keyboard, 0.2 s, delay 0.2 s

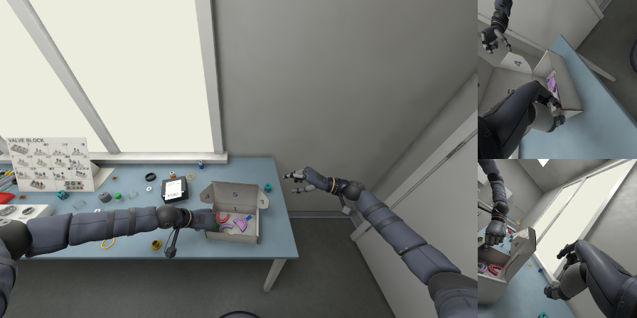R 210 505 433, -72 63 29, -59 -77 24, 43, tips 15 7 124, 15 87 126, 6 43 74, -10 40 66, -21 39 60. L -132 653 325, -4 94 34, -100 -2 -8, 5, tips 14 -32 125, 17 -59 126, 7 -45 63, -10 -43 56, -22 -42 51. Base. Camera 721, 0 65 76, 100 0 0

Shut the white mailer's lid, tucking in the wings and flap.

L> z20 middle 0 1 4 ring 0 0 3
